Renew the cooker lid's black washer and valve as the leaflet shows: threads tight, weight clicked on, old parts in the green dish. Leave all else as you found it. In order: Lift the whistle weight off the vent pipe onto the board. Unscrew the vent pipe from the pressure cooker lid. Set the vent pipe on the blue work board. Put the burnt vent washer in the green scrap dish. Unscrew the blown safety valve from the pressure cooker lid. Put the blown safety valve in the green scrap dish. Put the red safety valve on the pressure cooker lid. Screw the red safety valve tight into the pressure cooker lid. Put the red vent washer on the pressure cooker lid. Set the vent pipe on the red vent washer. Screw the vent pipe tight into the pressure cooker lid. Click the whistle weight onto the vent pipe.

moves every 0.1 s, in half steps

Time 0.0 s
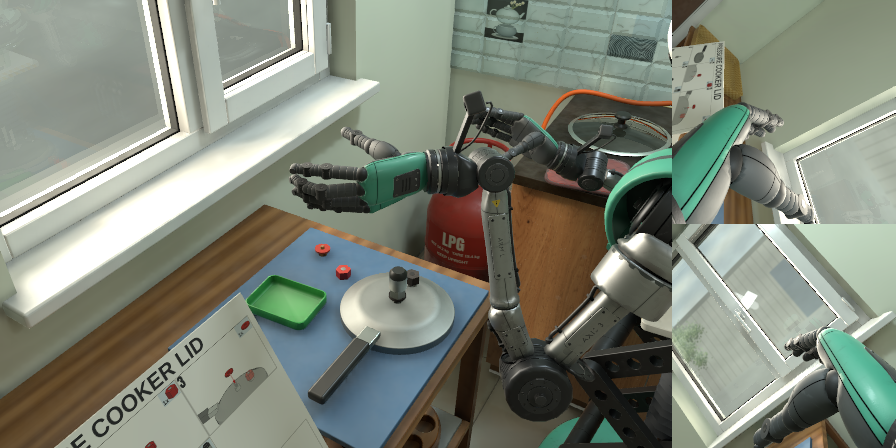C534 R572644534407491464471457586096t515488623i521606624m504606625r487607622l472604602e698696516 L493602443418494556557493582096t515512623i521394624m504394625r487393622l472396602e568684414

hold
Rm500498500
Ri498500500m500481499r500489501l500498501
Ri496500500m500456485r500458494l502476507
Ri495500500m502444462r502436467l506446496
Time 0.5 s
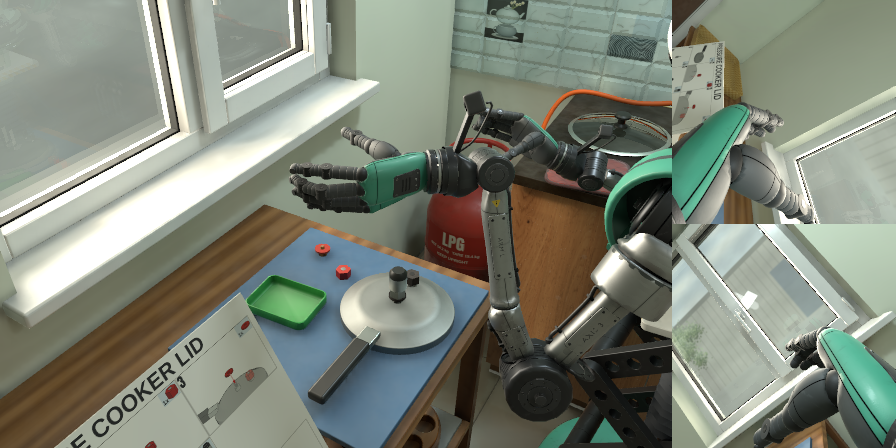C534 R572644534407491464471457586086t515488623i518605624m504573618r487578620l473590608e698696516 L493603443418494557557493582096t515512623i521394624m504394625r487393622l472396602e568684414

Rm502458456r503448447l507438468
Ri498500500m502482468r502476456l504462454
Rl502488463
Rm500499494l500500484
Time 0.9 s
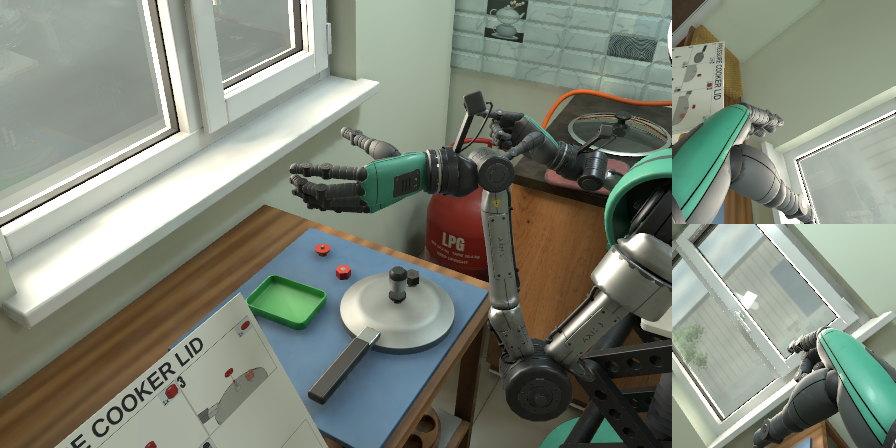C534 R572644534407491464471457586072t515488623i516605624m506544578r490540571l478539563e698696516 L493603443418494557557493582096t515512623i521394624m504394625r487393622l472396602e568684414

Ri500499500m500500496r500501495l501500494 Lr500501500
R490504503502500495500t500506501i500494501 L498504508495500498500t500494501i500506501m500506500r500506500l500504502
R473512510503498485500t500511501i499489501m500500498 L494510519484502495500t500489501i500511501m500512500r500512500l500509504
R458520515505498475500t500512501i499485501 L489516531474504494500t500488501i500512501m500512500r500512500
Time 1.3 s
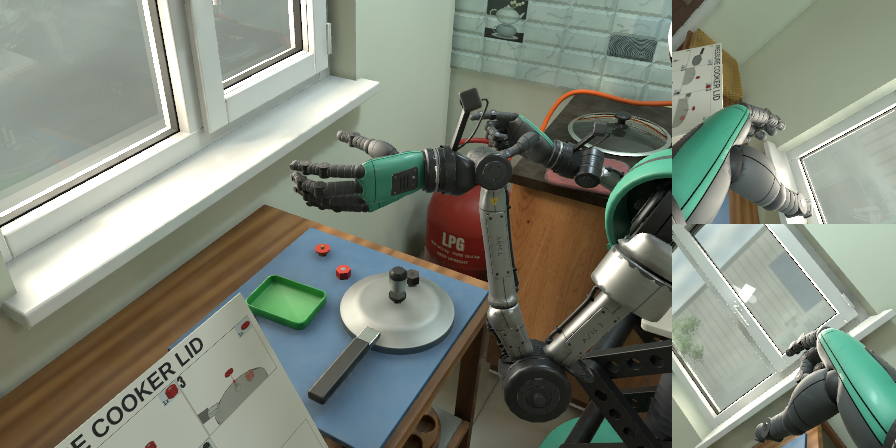C534 R568646535407498464468458585059t515496624i515596625m506544575r490540566l479539559e696696520 L492604445418500557557498582086t515504624i521403626m504402625r487402622l472402605e567683413

R454524520507498467500t500513500i500486500 L485520540467506493500t500487500i500512500m500512500r500512500
R459522520510498463500t500512500i500494500 L486524546464508492500i500507500r500506500l501505503
R469518519510498463500t500506500i500496500 L490526549463510490500t500484500i500508500r500506500l501507503
R480514518510498463500t500503500i500497500 L494528548463512490500t500498500i500501500m500502500r500502500l501508503e481476476
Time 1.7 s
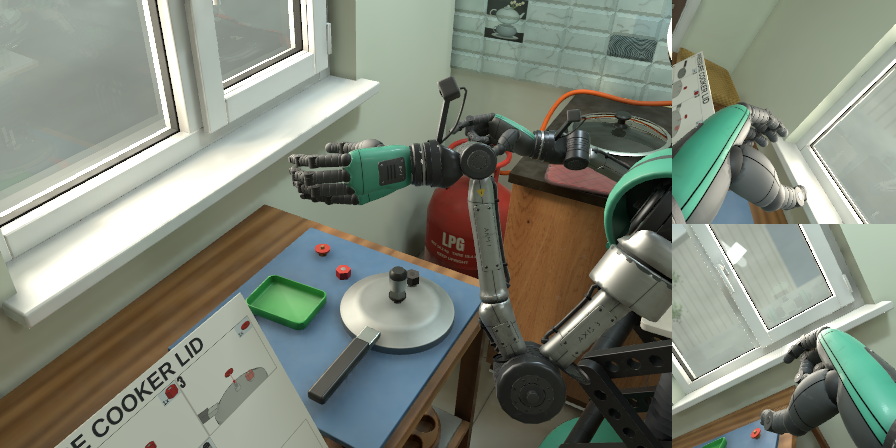C534 R560651539410523463457462582042t515508624i515586625m506544574r490540566l479539559e689691540 L490610455422520560562515577061t515489624i521414626m504411625r488411622l473409608e564680409

R489510517510498463500t500507500i501490500m500500499r500500499l500501499 L495528550463514490500t500496500i500502500r500505500e481476476
R496510518509498461500t500502500i500499500m501500500r500500499l500501500 L498530551466516491500t501479497i500512499m500508499r500503500e482478483
R503508519509498461500r500499500 L502532551466516491500t500501500i500502500m500503500
R508508519509498461500m500500501r500500501l500500501e482450564 L508534553466518491500t500495500i500504500m500504500
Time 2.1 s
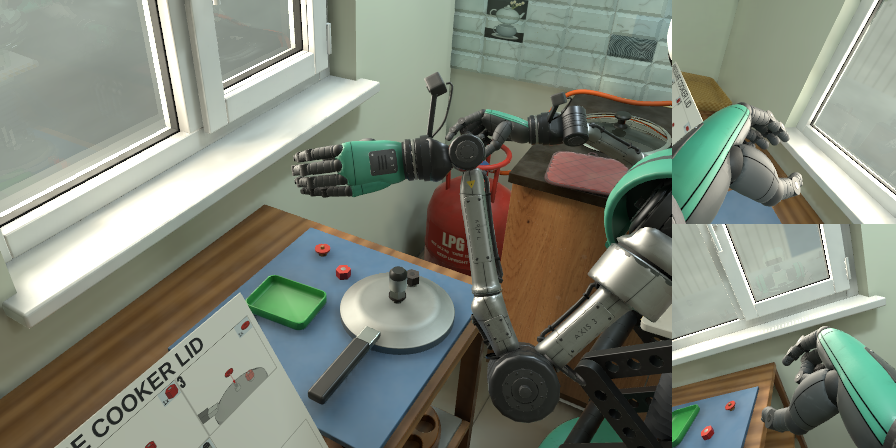C534 R560654543420549465447470579038t515510624i515583625m507544574r490540566l479540559e685682556 L490618466431541560572528564048t515481624i521420625m504416625r488415622l473413610e560675405

R514506518510498463500e485450556 L512534552468520490500t499513500i500495500m500499500
R519506519510498463500 L518536550469522489500t500507500i500497500
R527506520510498463500 L524538549469522489500m500499500
R529504521510500463500 L528538548470524491500
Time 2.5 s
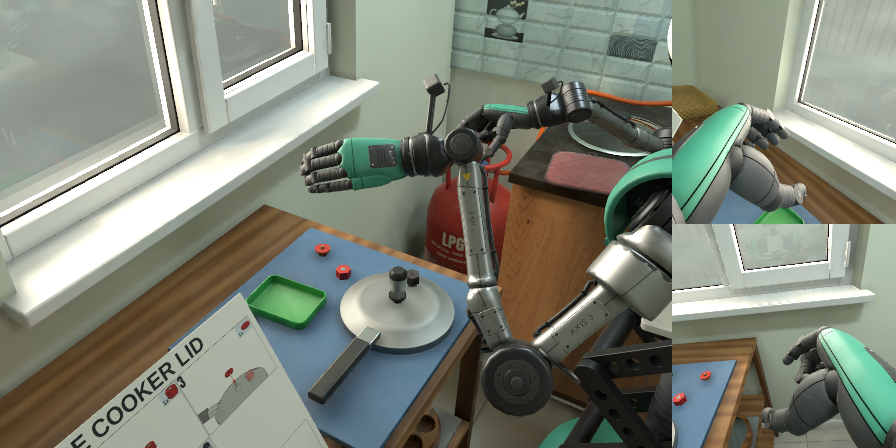C534 R565657548436570468440480577039t515510624i515584625m506544575r490540567l478539560e682673566 L494627477443559558582535545059t515490624i521416625m504416625r488415622l473413610e557672405

R534502521510500463500r500500499 L533540548472526490500
R536500521511500462500 L537540548474528489500
R539500522511500462500 L541540546474528489500e491490500
R536500521509500466500 L544540544476530488500e491490500
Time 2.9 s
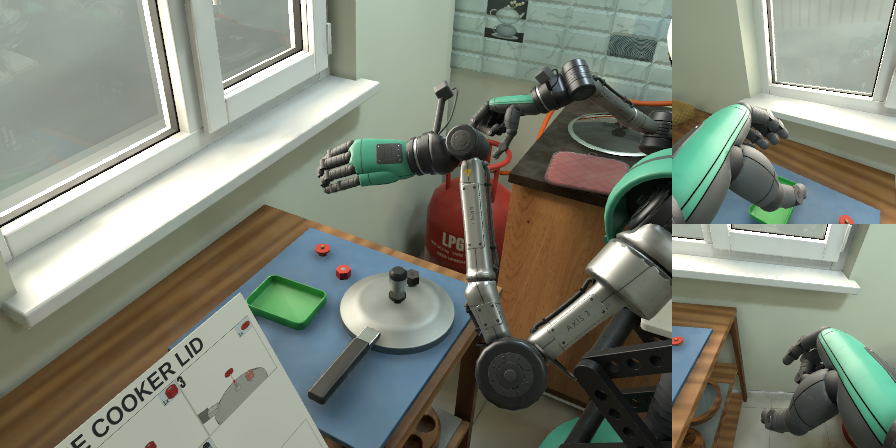C534 R574657553456586475436490577039t515509624i515584625m506544575r490540566l478539560e679665571 L502636486460574554591535521059t515490624i521416626m504415625r488415622l473413610e556670405

R533498519507498471500 L547540545477530487500e493494504
R522498511504498482500 L550540543480532488500
R509498504502500492500 L554538541480532488500
L557540540482532487500
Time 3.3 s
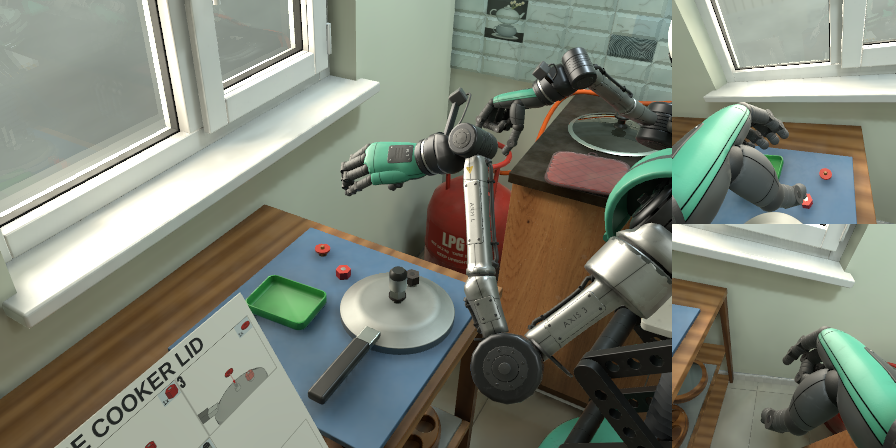C534 R578657555466591477435495576039t515509624i515584625m506544575r490540566l478539560e677661574 L514645495478584549596528495059t515490624i521416626m504415625r488415622l473413610e555669407

L561536538484534486500
L564534534485534485500
L569532531487534484500
L572532529490534485500
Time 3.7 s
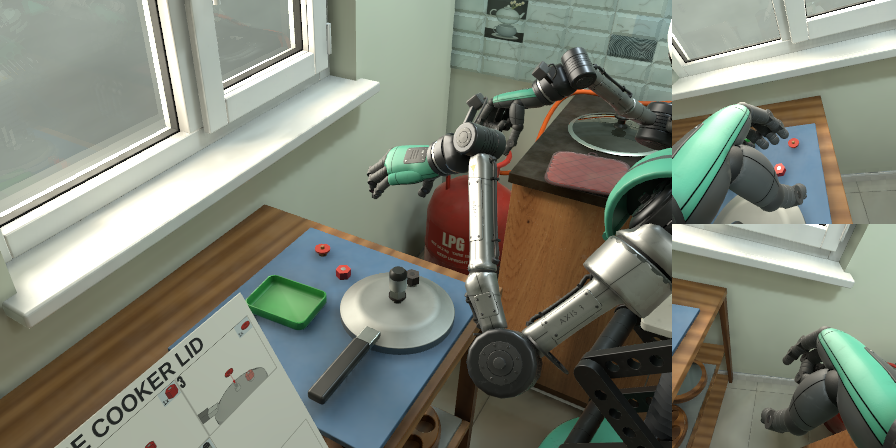C534 R578657555466591477435495576039t515509624i515584625m506544575r490540566l478539560e677661574 L528653502499590543594516469059t515490624i521416626m504415625r488415622l473413610e555671410

L574532528492536484500
L567528523492532486500
L556522520495526487500
L536514512497518490500
